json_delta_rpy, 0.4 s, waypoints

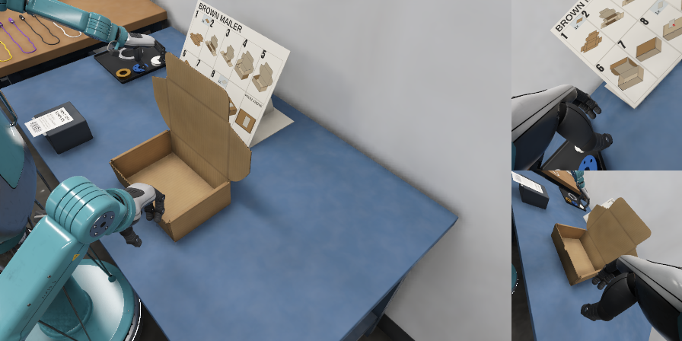R 358 -298 998, 1 0 -100, 64 77 0, 43, tips 15 18 125, 21 76 125, 4 76 125. L 520 474 863, 21 4 -98, -96 -18 -21, 43, tips 15 -18 124, 21 -76 125, 4 -76 125. Base. Camera 390 -754 1597, 26 63 -73, 92 -38 0

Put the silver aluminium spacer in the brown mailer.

{"right": {"position": {"x": 0.0, "y": -0.1, "z": -0.1}, "grip": 0.45, "thumb": {"thumb_x": 0.0, "thumb_y": -0.2, "thumb_z": 0.0}, "index": {"index_x": 0.0, "index_y": -0.1, "index_z": 0.0}, "middle": {"middle_x": -0.2, "middle_y": 0.8, "middle_z": -0.1}}, "left": {"position": {"x": -73.8, "y": 137.4, "z": 13.3}, "rotation": {"roll": -2.0, "pitch": 7.8, "yaw": 19.2}, "grip": 0.46, "thumb": {"thumb_x": 0.1, "thumb_y": 0.3, "thumb_z": 0.0}, "index": {"index_x": -0.2, "index_y": 0.4, "index_z": -0.1}, "middle": {"middle_x": 0.0, "middle_y": 0.6, "middle_z": -0.1}}, "base": {"forward": 0.0, "left": -0.2, "turn_left": 0.0}}
